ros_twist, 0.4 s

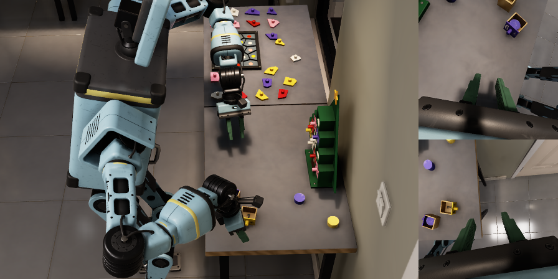R 348 -372 190, 31 4 -95, 15 -99 0, 50. L 349 82 98, 9 -50 -86, -99 -17 0, 30. Base. Camera 283 -1342 1639, -1 67 -74, 100 -1 -3

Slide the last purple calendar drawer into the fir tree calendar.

right_twist: {linear: {x: 0.004, y: -0.055, z: 0.032}, angular: {x: 0.01, y: -0.08, z: 0.21}}
right_gripper: {position: 0.050}
left_twist: {linear: {x: -0.003, y: -0.192, z: -0.063}, angular: {x: -0.11, y: 0.00, z: -0.70}}
left_gripper: {position: 0.030}
cmd_vel: {linear: {x: 0.000, y: 0.000}, angular: {z: 0.000}}
